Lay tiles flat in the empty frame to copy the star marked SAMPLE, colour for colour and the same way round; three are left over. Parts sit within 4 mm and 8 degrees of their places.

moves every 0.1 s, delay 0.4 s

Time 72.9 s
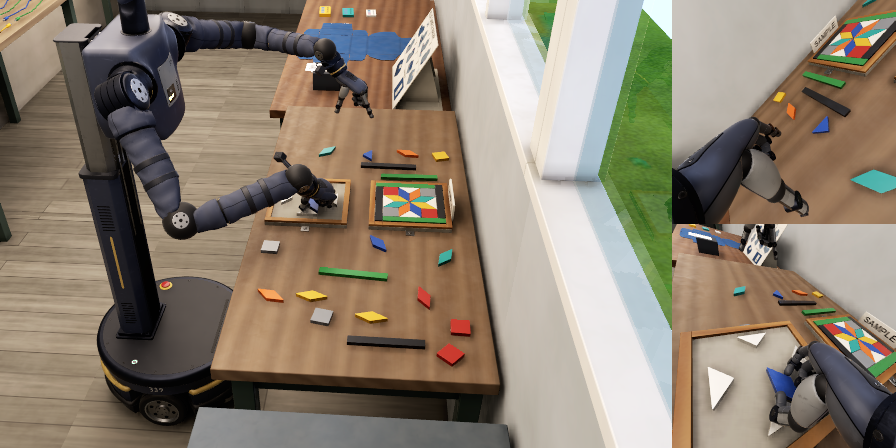C536 R484772647480594529576496565015t517525607i518566608m506544567r490542559l478541553e405744587 L515748749501600500405501532068t515510624i515396624m506456575r490460566l478461559e425704801

Lt500501497i501513483
Rt500498500 Lt500497494i501511487
Lt500492487i501509492
Lt501489483i500503498
Lt501490487i500503500
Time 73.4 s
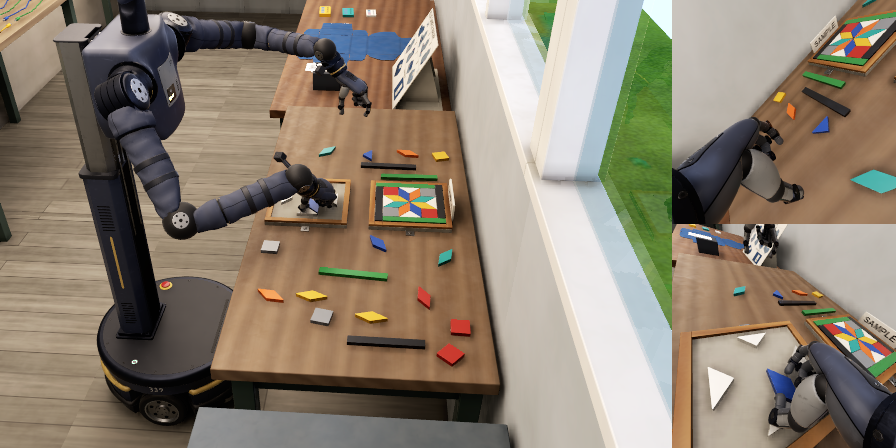C536 R484772647480594529575496565020t517522607i518570608m506544566r490542559l478541553e405744587 L515748749501600500405501532044t515496625i515418615m506456575r490460566l478461559e425704801

Rt499500500 Lt500494496i500501500
Lt499501502i500504499m500500498r500500499l501500499
Lt500496499i500501500m501500500r499500500l501500501
Lt501499497
Lt501499497m500500501r500500501l500500501
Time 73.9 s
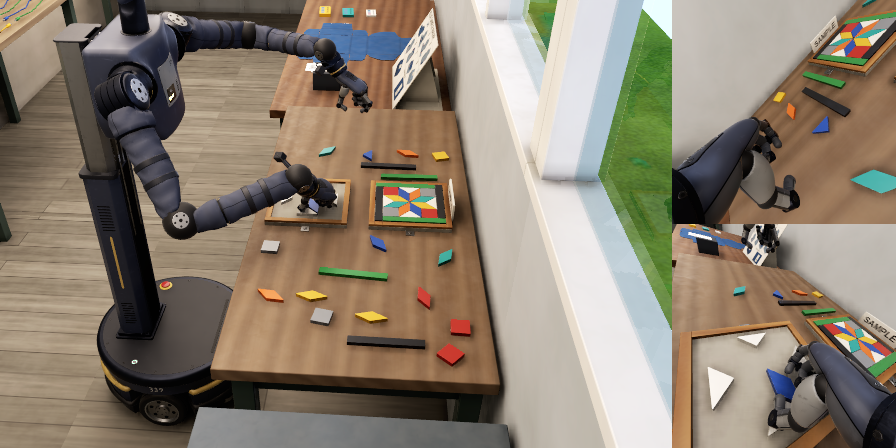C536 R484772647480594529575496565021t517521607i518570608m506544566r490542559l478541553e405744587 L515748749501600500405501532026t516483608i516427608m506456575r490460566l478461559e425704801

Lt501498499
R500497500 L497502498499503501500t500498499i500502499m500500499r500500499l500500499
R500490500 L493504495497508501500t500497500i500499500m500501500r500500499l501500500
R499485496500501500500t500502500i499501500m500500503r500500502l500500502 L488508491495514502500t500498499i500502499m500500499l500500499
R496485490500503500500m500500505r500500503l500500503 L482511487493519503500t500499500i500499500m500500501l500500501
R491484480500505500500m500500506r499501503 L479515485491523504500
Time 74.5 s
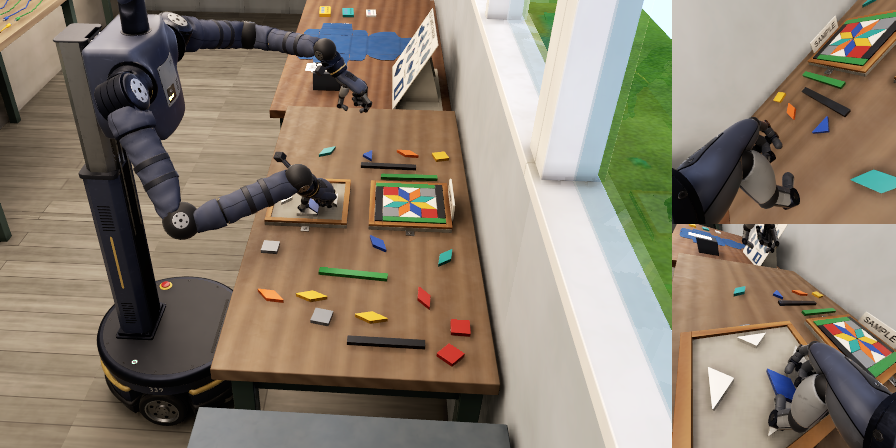C536 R484771647480594529576496565021t517521607i518570608m506544566r490542559l478541553e405744587 L515749749500600500405501532023t517480607i517428608m506456574r490460566l479461560e425704801

R485484468500507500500m500500505r499500502 L478519483491525505500
R481483458500509500500r500500502l500500502 L477522481491527507500
R478483452500510500500m500500502r500500502 L477525480491527508500
R477484450500511500500i500500499r500500502 L479526482492525507500
R477486450500511501500r500499501l500499501e463486473 L482524484494522506500
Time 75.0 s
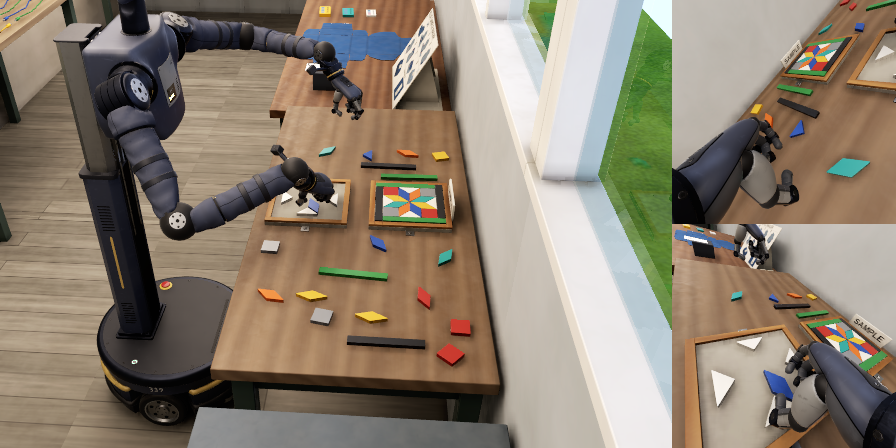C536 R482763641481594529579496561019t517523607i517571608m506544571r490542562l478541556e401742580 L507754742493599489420501560020t516478606i517428607m506456575r490460566l479461560e422707802

R477488451500511501500r500499501 L485520488496517505500
R477489451500511501500 L490515492498511504500
R477490450500511500500r500499501l501500501 L494510496499507503500e506500494
R477492450500511500500l501500501 L497505498
R478494454500510501500r500499501 L499502499
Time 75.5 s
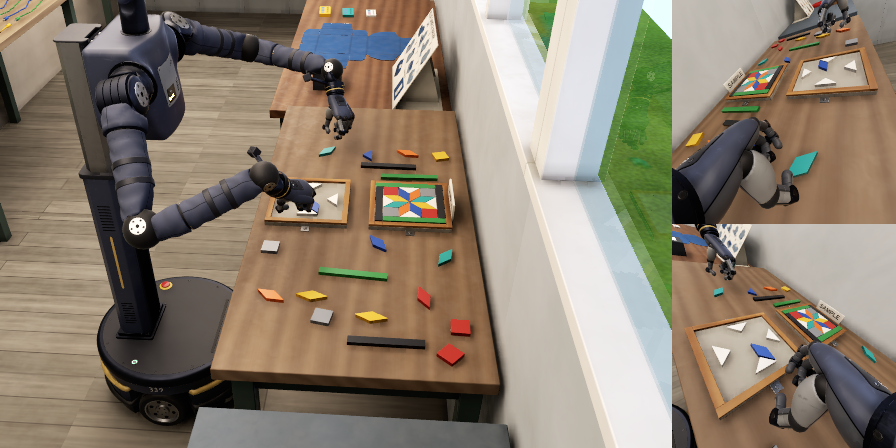C536 R470754616488594532590496544019t517523607i517571607m506544574r490542564l478540558e381735565 L495766733475595483453504588021t516478606i517428607m506456575r490460566l479461560e427715794

R481496460500508501500l500499500 L500502500500500500500
R486498470500506500500
R491500480500504500500
R495501488500503501500
R498501494
